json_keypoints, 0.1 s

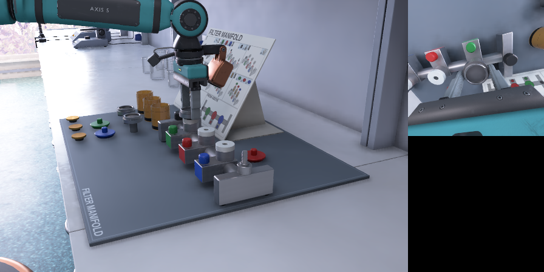R 722 -141 111, 0 0 -100, -2 100 0, 56. Base. Camera 410 -1029 391, 34 87 -35, 93 -37 -2
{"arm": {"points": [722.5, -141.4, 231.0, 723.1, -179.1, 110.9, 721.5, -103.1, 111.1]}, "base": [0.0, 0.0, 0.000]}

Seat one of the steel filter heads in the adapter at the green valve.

{"arm": {"points": [722.4, -142.0, 230.7, 723.3, -187.2, 110.6, 721.3, -96.1, 110.8]}}
